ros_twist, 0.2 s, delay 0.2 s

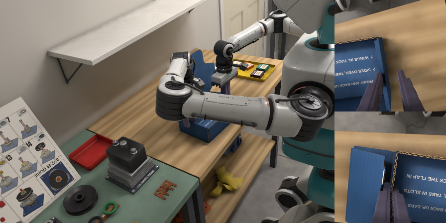R 440 -112 33, 0 0 -100, 11 99 0, 2. L 472 124 87, 0 -1 -100, 12 99 -1, 28. Base. Camera -83 849 761, 56 -61 -56, -79 -59 -15

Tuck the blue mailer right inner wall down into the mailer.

right_twist: {linear: {x: 0.003, y: 0.001, z: 0.021}, angular: {x: 0.02, y: 0.00, z: 0.01}}
right_gripper: {position: 0.012}
left_twist: {linear: {x: 0.000, y: 0.000, z: 0.000}, angular: {x: 0.00, y: 0.00, z: 0.00}}
left_gripper: {position: 0.029}
cmd_vel: {linear: {x: 0.000, y: 0.000}, angular: {z: 0.00}}
